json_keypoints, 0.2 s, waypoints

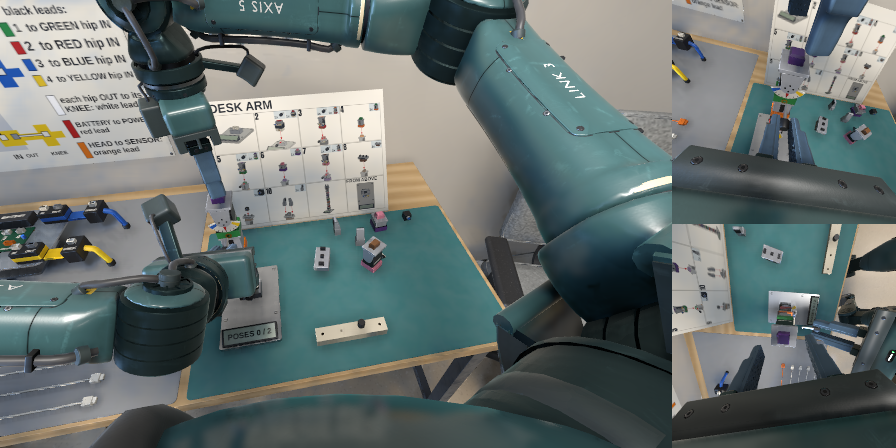R 493 -66 304, 2 -2 -100, -100 4 -2, 56. L 429 -44 214, 77 -30 -57, -37 -93 0, 13. Base. Head -30 45. Camera 100 -41 562, 61 -35 -71, -50 -87 0
{"right": {"points": [491.1, -63.3, 423.7, 530.9, -67.1, 304.3, 455.0, -64.0, 303.1]}, "left": {"points": [337.4, -7.7, 281.8, 423.4, -59.0, 213.6, 435.3, -28.6, 213.6]}, "base": [0.0, 0.0, 0.000], "head": [-0.523, 0.786]}

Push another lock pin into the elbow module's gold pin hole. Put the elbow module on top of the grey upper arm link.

{"right": {"points": [489.8, -62.7, 426.7, 527.8, -52.2, 307.1, 456.3, -77.8, 306.3]}, "left": {"points": [337.6, -7.6, 281.9, 425.9, -53.0, 213.7, 433.1, -34.4, 213.7]}, "base": [-0.1, -0.1, 0.000], "head": [-0.520, 0.786]}
